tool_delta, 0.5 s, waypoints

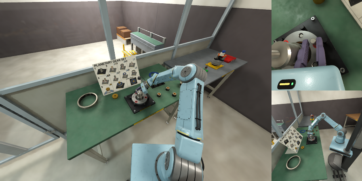R 11 589 576, -82 55 -13, -16 1 99, 19. Base. Head 2 46. Camera 672, 0 72 70, 100 0 0

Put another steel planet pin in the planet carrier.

R508508464488500508500 B500500500
